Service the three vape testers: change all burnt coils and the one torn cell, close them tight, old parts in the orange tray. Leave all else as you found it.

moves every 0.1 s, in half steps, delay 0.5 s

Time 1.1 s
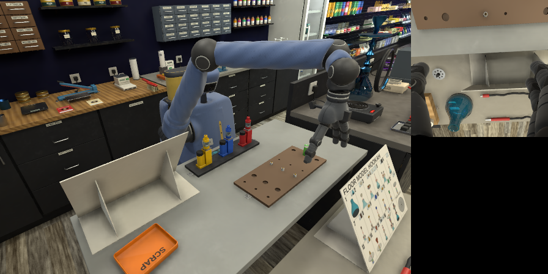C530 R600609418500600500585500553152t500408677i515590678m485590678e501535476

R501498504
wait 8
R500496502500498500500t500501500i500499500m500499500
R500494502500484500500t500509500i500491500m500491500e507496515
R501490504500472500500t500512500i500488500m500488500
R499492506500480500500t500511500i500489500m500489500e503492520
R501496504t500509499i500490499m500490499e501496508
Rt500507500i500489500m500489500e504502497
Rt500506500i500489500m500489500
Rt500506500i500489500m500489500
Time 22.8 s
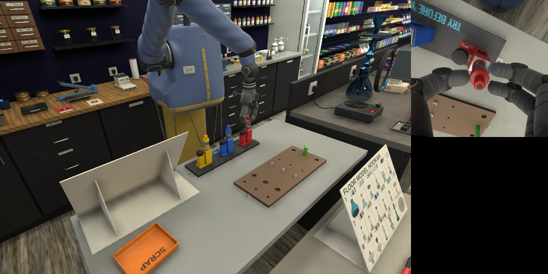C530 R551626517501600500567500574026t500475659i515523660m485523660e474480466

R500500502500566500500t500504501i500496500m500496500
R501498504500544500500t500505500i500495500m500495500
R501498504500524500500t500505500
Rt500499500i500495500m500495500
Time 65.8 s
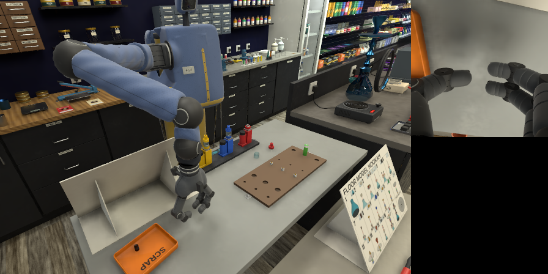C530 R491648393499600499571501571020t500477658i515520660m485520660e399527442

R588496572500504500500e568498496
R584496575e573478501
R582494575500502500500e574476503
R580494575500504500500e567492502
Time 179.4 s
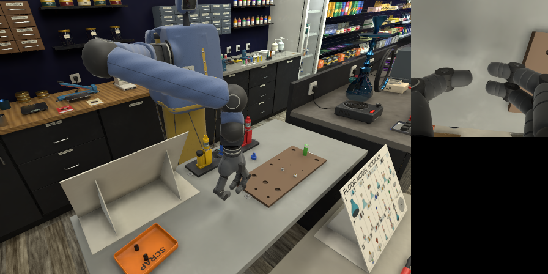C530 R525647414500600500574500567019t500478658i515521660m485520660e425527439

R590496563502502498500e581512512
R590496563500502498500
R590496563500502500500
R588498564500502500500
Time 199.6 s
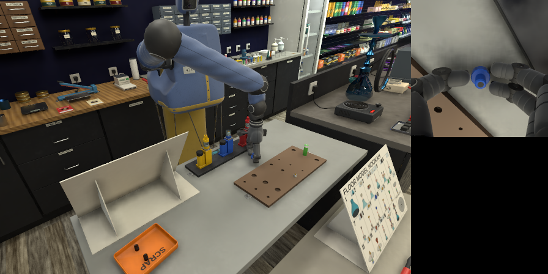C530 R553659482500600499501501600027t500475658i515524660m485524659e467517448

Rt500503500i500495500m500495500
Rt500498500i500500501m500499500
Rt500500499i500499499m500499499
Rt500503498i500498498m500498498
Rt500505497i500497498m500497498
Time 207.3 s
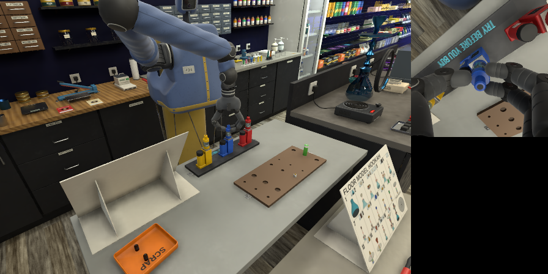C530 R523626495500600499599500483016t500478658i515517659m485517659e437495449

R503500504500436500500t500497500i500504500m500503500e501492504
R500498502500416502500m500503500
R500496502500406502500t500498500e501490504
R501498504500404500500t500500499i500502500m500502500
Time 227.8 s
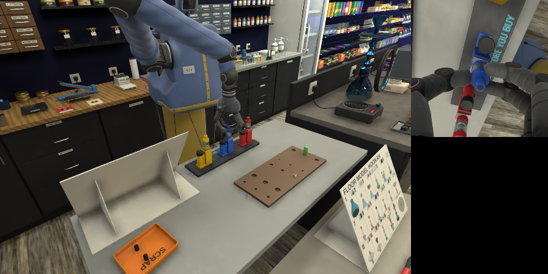C530 R523627494499600500434500575017t500478658i515516660m485518659e440486454

R505498505500596500500e494518491
R505498505500596500500
R507496505498598500500i500500499m500493496
R507496503498596500500e499514494
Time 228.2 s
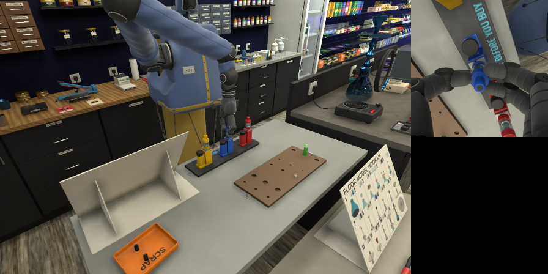C530 R523627495499600500499500600016t500478659i515514659m485519660e439489452

R506498501498594500500
R506498501498586500500e497512494
R506498501500572500500t500505498i500499500m500494497
R506496499500548500500t500502499i500501500m500497499
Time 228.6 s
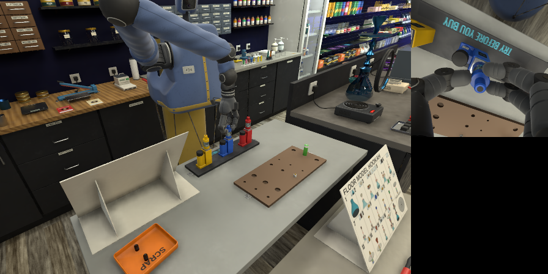C530 R523627495500600500565500576016t500478659i515514659m485520660e438492450

R504496499500524500500t500499500i500502500m500501500
R504498499498490500500t500498500i500503500m500502500
R504498499500460500500t500497500i500505501m500504500e501492504
R504498499500432500500t500497500i500505501m500504500
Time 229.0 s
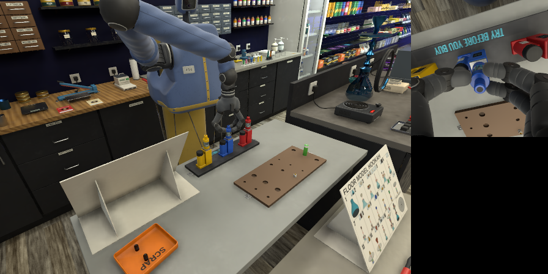C530 R523627495500600500599500515017t500478659i515513658m485520660e437494450

R502496502500412500500m500502500
R501496504500404500500t500498499e499488506
R501496504500400500500
R501498504500402502500t500501500i500504500e503488506
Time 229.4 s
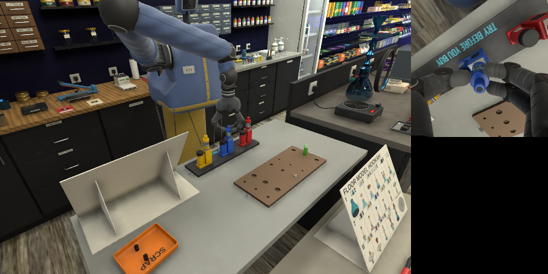C530 R523627495500600500599500513020t500475659i515515658m485522660e438494450

R500498502500404502500
R500498502500406500500i500504501e499490504
R501498504500418500500t500501500
R501498504500432500500t500505500i500497501m500496500
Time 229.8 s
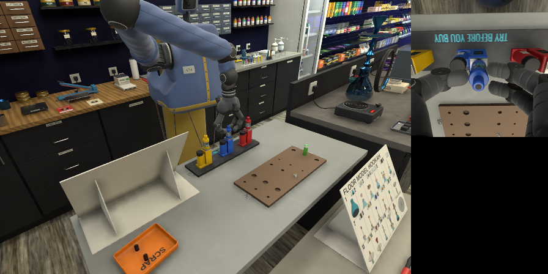C530 R524627495500600500564500577027t500472658i515519659m485524660e438491451

R503498504500454500500t500501500i500495500m500495500e496496501
R500498502500476500500i500495500
Ri500495500m500495500
R501498504500498500500i500495500m500495500
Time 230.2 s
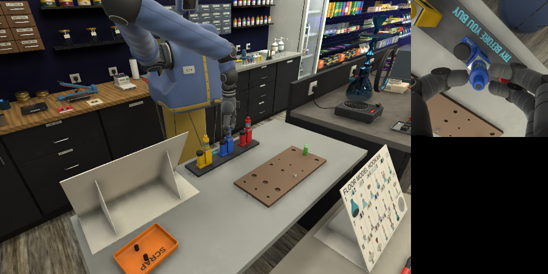C530 R524627495500600500508500600027t500474659i515523659m485524660e439489452

Ri500495500m500495500
Ri500500499m500495500
R502498502500504500500i500501500m500499500
R502498502500524500500t500505498i500497499m500499499
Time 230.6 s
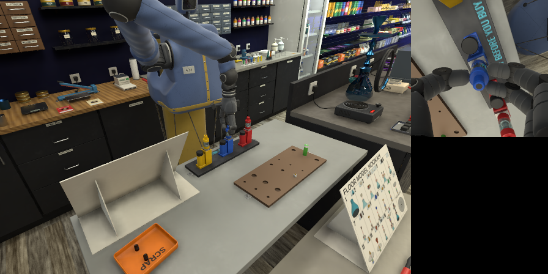C530 R523627495500600500479500598022t500475659i515519660m485520660e439488453

R500498502500548500500t500507497i500494498m500497498e495508497
R500498502498572500500t500508496i500493497m500495497
R501498504498588500500
R503498504500594500500t500507498i500495498e492518491
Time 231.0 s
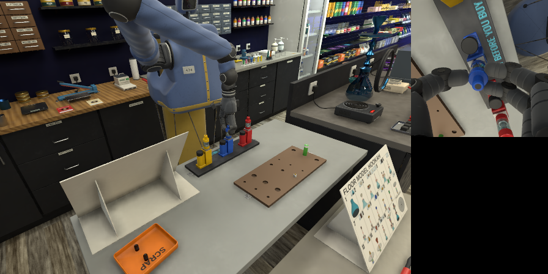C530 R523627495500600500479500598019t500474659i515516660m485515660e439488453

R502498502500596500500t500507497i500496498m500493496
R502496502498598500500t500508497i500496498m500491496e495514493
R504498501498600500500t500508496m500489495
R506498501498596500500m500488494e499514494
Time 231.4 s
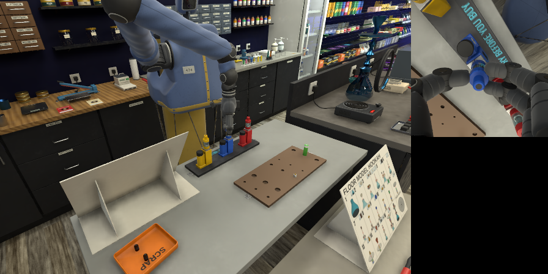C530 R523627495500600500528500596017t500476658i515514660m485517660e439490452

R504496499498584500500i500499499
R504496497500568500500
R504496497500544500500
R502496498500522502500i500502501m500487493e498500500
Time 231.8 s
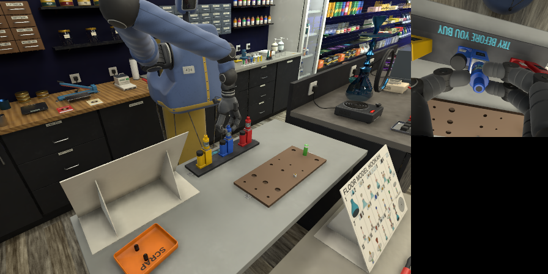C530 R523627495500600500584500554016t500477658i515512659m485519661e438493450

R502496498500510502500
hold
hold
Rt500505498m500490495
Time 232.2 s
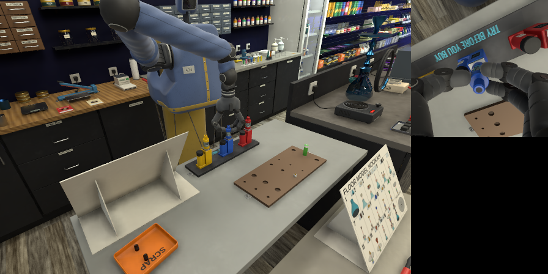C530 R523627496500600500600500509015t500477658i515510658m485519661e437495449

Rt500501499i500501500m500497498
Rt500499500m500501500
Rt500498500i500502500m500502500
Rt500496500i500504500m500504500
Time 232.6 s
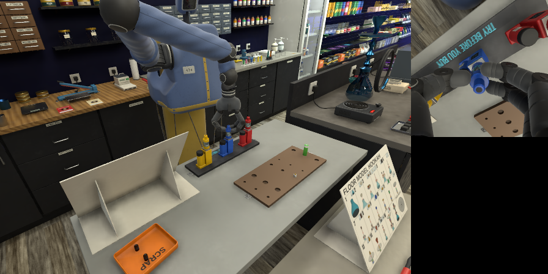C530 R523627496500600500600500502017t500476658i515511658m485520661e437495449

Rt500495500i500507500m500505500
Rt500492500i500519501m500508499
Rt500497500i500520501m500506499
Ri500515501m500503499
R501498504i500504501
Ri500498501
hold
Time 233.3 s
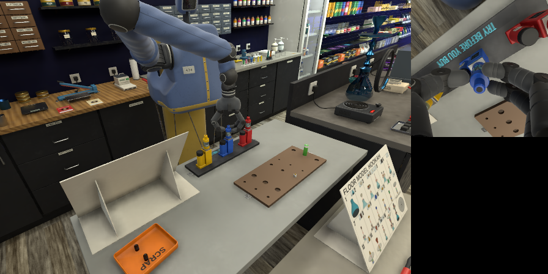C530 R524627495500600500600500502028t500471658i515518658m485525661e437495449

hold
hold
R500496502
R500492502498498498500t500504500i500496500m500495500
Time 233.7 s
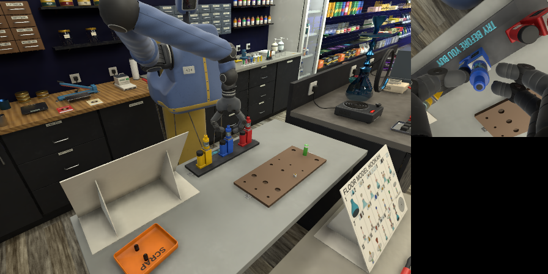C530 R524627495500600500600500502037t500470658i515531660m485529660e437495449

R500494502498494498500t500501500i500499500m500498500
R500496502500486500500t500504499i500497499m500496499
R500498502500468500500t500499500i500499500m500499500
R500498502500450500500t500502499i500497499m500497499e498494502
R501498504500430500500t500501501i500498501m500499500
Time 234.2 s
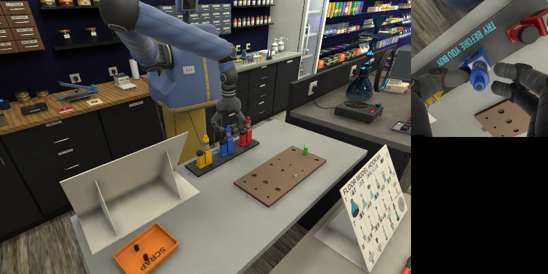C530 R523627495500600499600500504033t500471658i515527660m485527660e437494450

R501498504500412500500t500502500i500499500m500498500e501490506
R501498504500404500500t500501501i500499501m500500501
R502496502500404500500t500502499i500498499m500498499
R500498502500404500500t500501500i500499500m500501500e501490506
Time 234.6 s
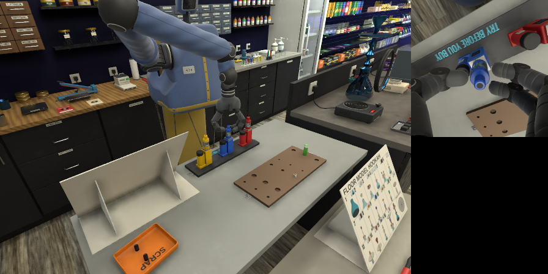C530 R523627495500600500597500526030t500472658i515526660m485525660e437493450

R500498502500402500500
R501496504500408500500
R501498504500422500500e503494506
R502498502498440500500i500495500m500495500
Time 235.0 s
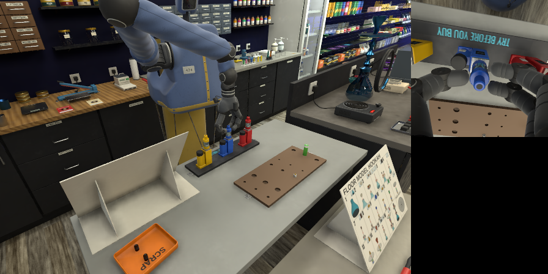C530 R523627495500600500551500586026t500474658i515524660m485523660e437491451

R503498504498464500500
R501498504500484500500i500495500
Ri500495500m500495500
R500498502500510500500i500495500m500495500
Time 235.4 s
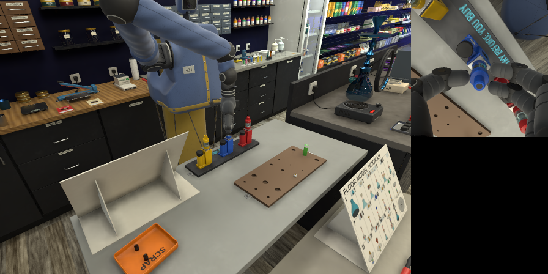C530 R523627495500600500495500600027t500475658i515524660m485524660e438488452

R500498502500532500500i500495500m500495500
R500498502500558500500t500502500i500499500m500499500e495508497
R502498502500580500500t500505498i500498498m500497498
R502498502498592500500t500509496i500497497m500494496
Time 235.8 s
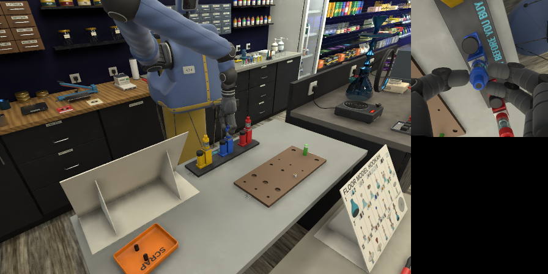C530 R523627495500600500478500598021t500475658i515518660m485519660e438488453

R500498502500596500500t500509496i500495497m500493496e495518493
R502498502500596500500m500492496
R502496502500598500500t500507497i500496498m500491495e495514495
R504496501498600500500i500498499m500489495
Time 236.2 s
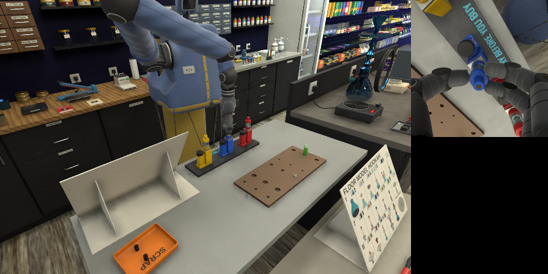C530 R523627495500600500526500596018t500476658i515515660m485518661e438489452

R506496499498592500500m500488494
R506496497500578500500e493512495
R503494495500558500500t500505498i500503501
R503494495500536500500t500507497i500501500m500485493
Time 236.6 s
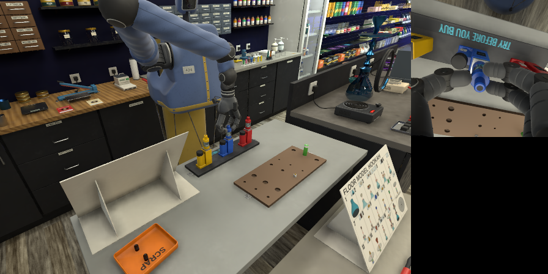C530 R523627495500600500583500555015t500478657i515512659m485521661e437492451

R503496495500518500500
hold
hold
Rt500506498m500488495
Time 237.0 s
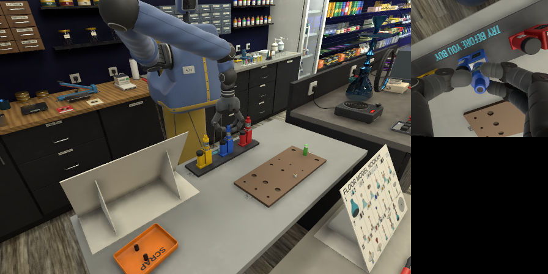C530 R523627496500600499599500511015t500478657i515510658m485521661e437494450

Rt500502499m500496498
Rt500499500m500501500
Rt500498500i500502500m500502500
Rt500497500i500504500m500504500
Rt500496500i500506500m500504500
Rt500491500i500518501m500508499
Rt500495500i500522502m500505499
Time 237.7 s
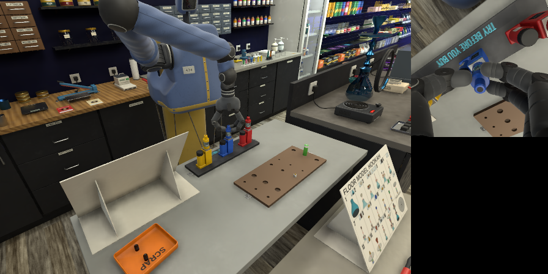C530 R523627496501600499600499503016t500477658i515510658m485521661e437495449

Ri500523502
Rt500500501i500508502
Ri500499501
Ri500495501
Ri500496500
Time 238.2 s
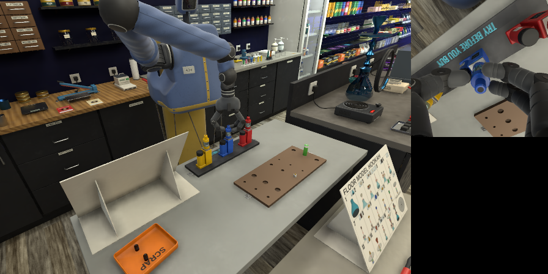C530 R523627495501600499600500503029t500471658i515519658m485527661e437495449

hold
hold
R500484502500500502500
R500468502
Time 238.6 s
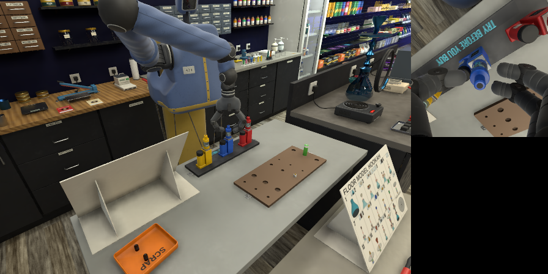C530 R523627495500600499600500503038t500470659i515531660m485529660e437494449

R501454504
R498448502502502500500e476470512
R488456490502508502500
R474470478500516502500
